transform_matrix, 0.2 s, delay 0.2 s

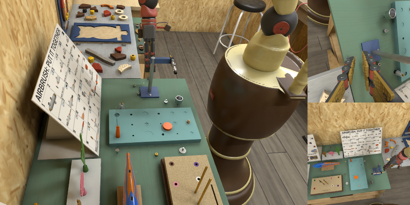R 506 -44 78, -8 42 -90, 11 90 41, 18. Base. Camera 634 854 713, -13 -72 -68, -99 9 10
matrix: -0.991 0.115 -0.076 0.506 0.072 0.905 0.420 -0.044 0.117 0.411 -0.904 0.078; gripper: 0.018
base: 0.000 0.000 0.000

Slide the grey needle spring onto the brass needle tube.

matrix: -1.000 0.019 -0.021 0.516 0.017 0.998 0.066 -0.049 0.022 0.066 -0.998 0.065
